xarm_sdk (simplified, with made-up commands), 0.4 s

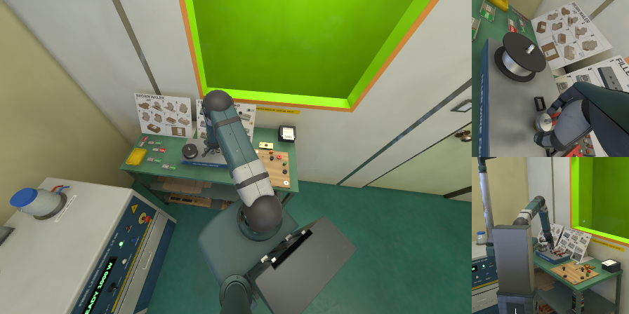R 616 -94 938, 0 -12 -99, 100 -3 0, 24, tips 15 20 124, 15 74 126, 7 44 73. Base. Head -35 56. Camera -2 132 1797, 46 -32 -83, -57 -82 0
arm.set_servo_cartesian([615.6, -94.1, 938.0, 179.8, 6.6, 88.2])
arm.set_gripper_position(209)
arm.move_thumb(15.3, 20.2, 124.4)
arm.move_index(15.0, 73.9, 125.9)
arm.move_middle(6.5, 43.6, 72.6)
base.move(0.0, 0.0, 0.0)
head.move(-34.9, 55.9)

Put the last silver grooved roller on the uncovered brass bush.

arm.set_servo_cartesian([607.5, -105.6, 978.1, 179.8, 7.3, 87.6])
arm.set_gripper_position(206)
arm.move_thumb(15.2, 19.4, 124.4)
arm.move_index(15.0, 72.9, 125.9)
arm.move_middle(6.5, 43.1, 74.0)
